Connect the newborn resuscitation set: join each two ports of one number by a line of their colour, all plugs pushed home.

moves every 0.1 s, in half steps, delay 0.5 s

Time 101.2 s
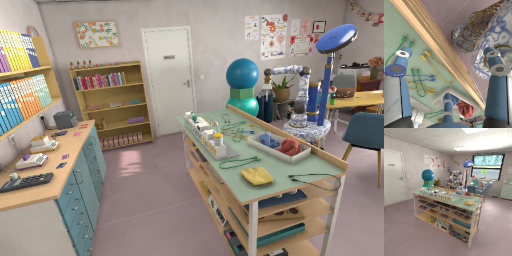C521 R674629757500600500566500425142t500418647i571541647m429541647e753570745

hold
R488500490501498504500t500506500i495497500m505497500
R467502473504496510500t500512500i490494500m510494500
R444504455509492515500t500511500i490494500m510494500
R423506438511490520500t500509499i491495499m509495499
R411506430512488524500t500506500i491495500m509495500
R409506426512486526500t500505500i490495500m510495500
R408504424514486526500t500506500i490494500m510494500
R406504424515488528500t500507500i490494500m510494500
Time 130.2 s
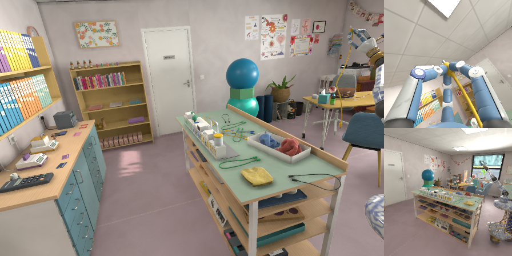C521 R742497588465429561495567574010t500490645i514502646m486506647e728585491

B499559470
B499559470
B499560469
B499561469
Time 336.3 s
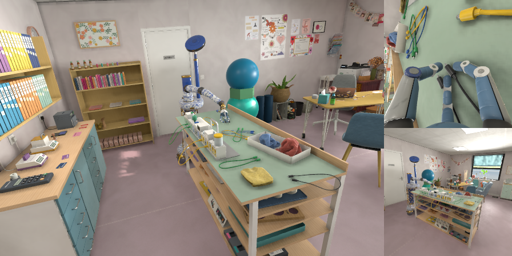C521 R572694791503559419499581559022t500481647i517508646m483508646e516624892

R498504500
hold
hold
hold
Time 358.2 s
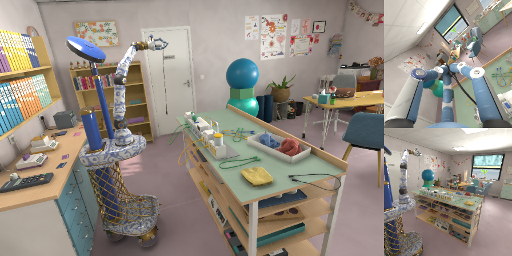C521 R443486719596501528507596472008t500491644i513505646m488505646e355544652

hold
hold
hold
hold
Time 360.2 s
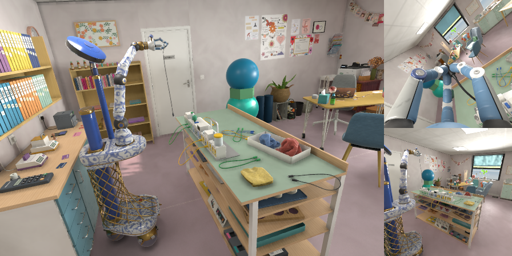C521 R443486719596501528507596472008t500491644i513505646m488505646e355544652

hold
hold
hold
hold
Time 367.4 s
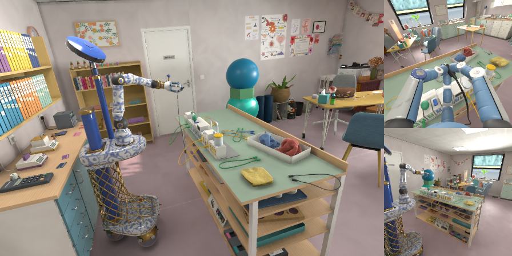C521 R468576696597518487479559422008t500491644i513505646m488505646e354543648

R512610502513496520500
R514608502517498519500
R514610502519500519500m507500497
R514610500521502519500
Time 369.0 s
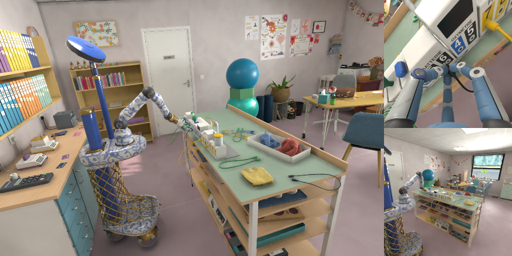C521 R480677697577563505445571456008t500491644i513505646m488506646e408573650

R500500500
hold
hold
hold
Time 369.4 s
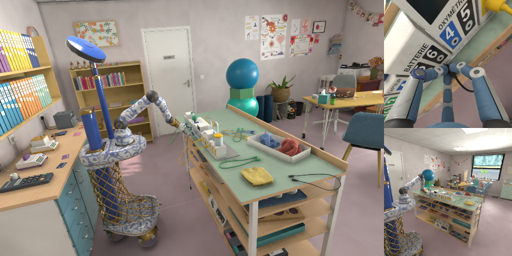C521 R481684697576565507442572461008t500491644i513505646m488506646e413579649

hold
hold
hold
hold
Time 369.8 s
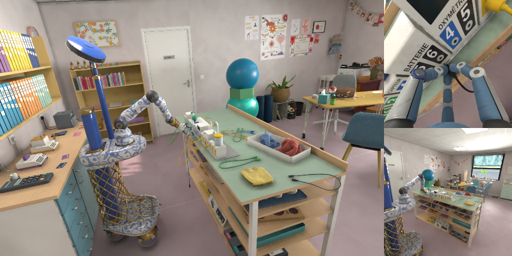C521 R481684697576565507442572461008t500491644i513505646m488506646e413579649

hold
hold
hold
hold
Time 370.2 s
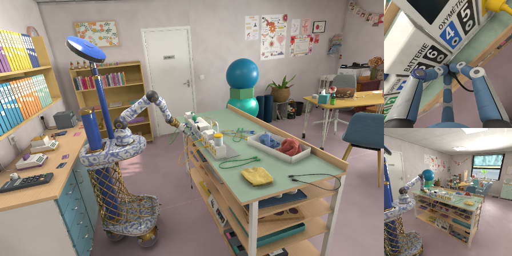C521 R481684697576565507442572461008t500491644i513505646m488506646e413579649

Rm507498497
R502498500t500501499i491498496m508498496
R512498500497502505500t500502498m509497495
R521498503497504509500i490497495
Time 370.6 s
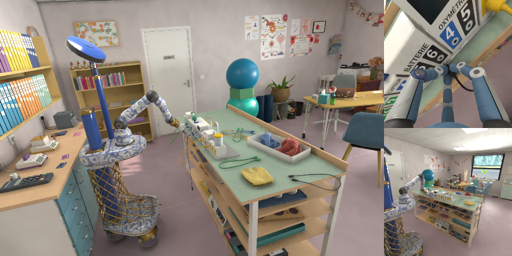C521 R481684697576565507442572461008t500491644i513505646m488506646e413579649

R519498507499502506500
R515498504t500501500
R511498502501500496500m510498496
R506500501505498493500
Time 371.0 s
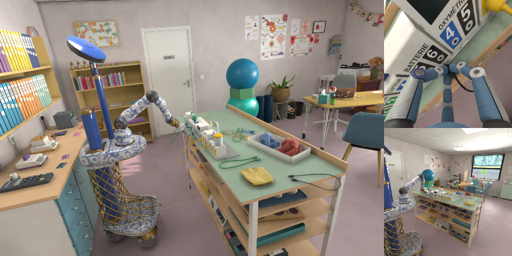C521 R481684697576565507442572461008t500492644i513505646m488506646e413579649

R506500499519498495500
R508498497532498499500
R510498496539498502500m510497495
R510498498535498502500
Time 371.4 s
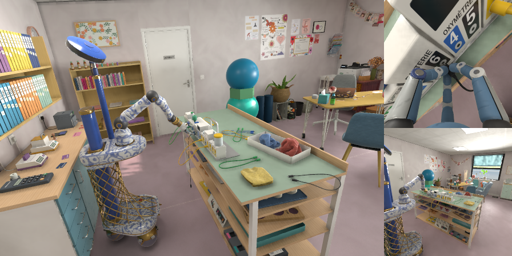C521 R485684698573568504439569461007t500492643i513504645m488505645e413579651

R510498498521498503500m509495495
R506500501508498501500
hold
hold
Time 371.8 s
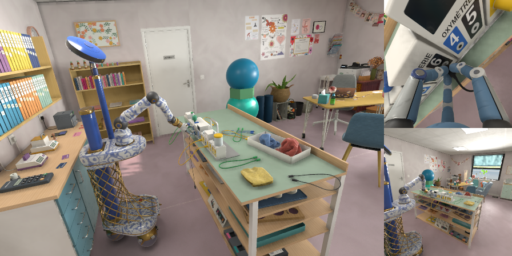C521 R486684698575564514442575470006t500493643i512505645m488506646e414581645

hold
hold
hold
hold
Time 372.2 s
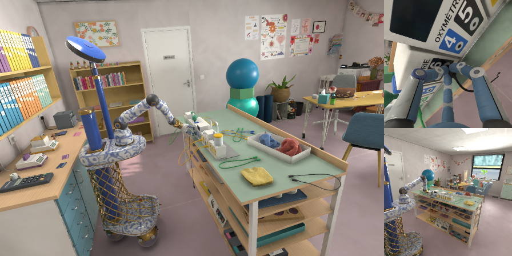C521 R487683697574563524440578482006t500493643i512504645m488506645e416584635

hold
hold
hold
R502500502502500498500i491498496
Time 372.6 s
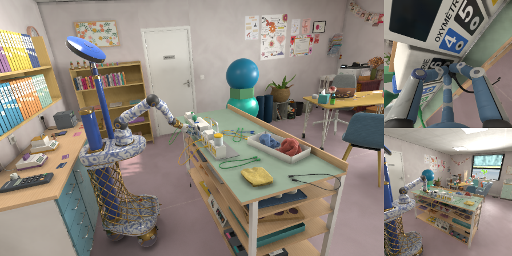C521 R487683698574562525441578482006t500493643i512504645m488506645e416584635

R500500500501500494500t500497501i495500498m505498497
R500502498503502491500t500491503i501503501m499502500
R500504498504502489500t500487503i506506502m494505501
R496508499504500485500t500489502i506506502m494505501
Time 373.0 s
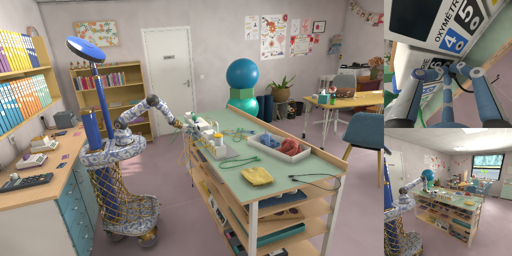C521 R487683698574562525441578482006t500493643i512504645m488506645e416584635

R491512497506500485500t500494501i505504501
R491512497506500485500m498501500
R491510497506500485500
hold
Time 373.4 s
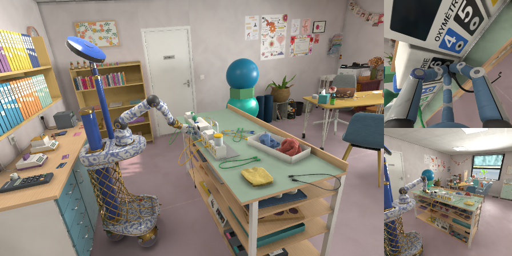C521 R487683697577559525443581483010t500489644i513505645m487506646e417585634

hold
hold
hold
hold
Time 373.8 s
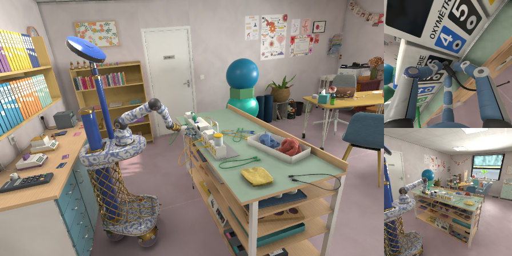C521 R486685697582551527451586486026t500479647i518511647m482511646e420592631

hold
hold
hold
hold
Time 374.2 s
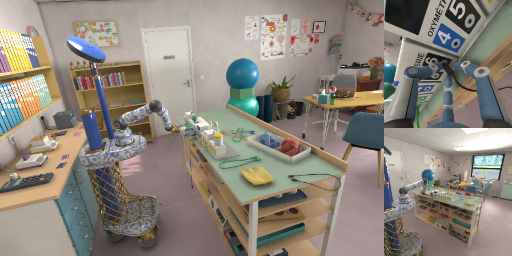C521 R485685697584546527456589488027t500479647i519511647m482511646e421594630

R498502500503500491500
R500506500505502483500
R502508500505502483500
R500506502506500485500
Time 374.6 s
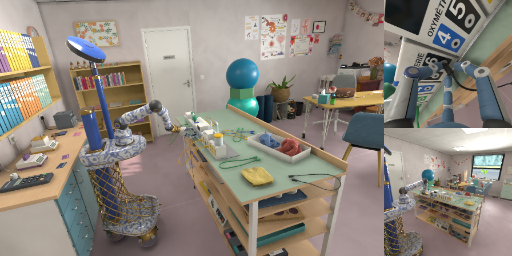C521 R485685697584546527456589488027t500479647i519511647m482511646e421594630

R500502500502500489500
hold
R500500500
Rt500503500i497498500m502499500
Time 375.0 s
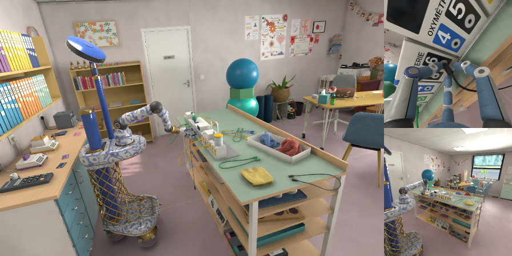C521 R485686697587540528461592490027t500479647i519511647m482511646e422598630

Rt500505500i495497500m504498500
Rt500505500
Rt500505500i495497500m504498500
Rt500505500i495497500m504498500
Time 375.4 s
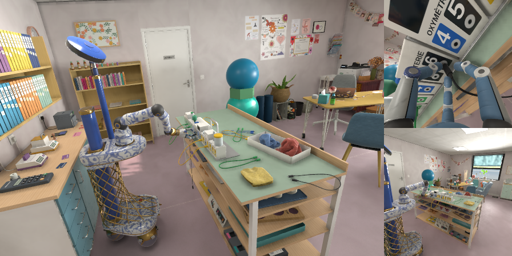C521 R486686697590533528468594492027t500479647i519511647m482511646e424602630

Rt500501500i495497500m504498501
Ri499499499m504497500
Rt500506497i493496496m505497497
Rt500517492i481489488m517490489
